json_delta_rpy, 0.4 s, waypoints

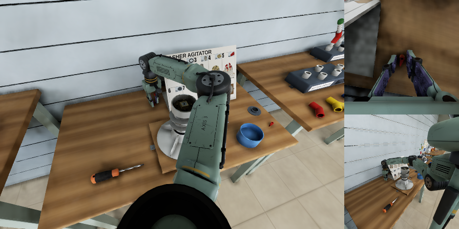R 841 126 28, 0 0 -100, -57 82 0, 24. Base. Head 2 49. Camera 234 2 607, 66 2 -75, 3 -100 0

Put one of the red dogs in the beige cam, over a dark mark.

{"arm": {"position": {"x": 0.0, "y": 0.1, "z": -0.2}, "grip": 0.07}, "base": {"forward": 0.1, "left": -0.2, "turn_left": 0.0}}
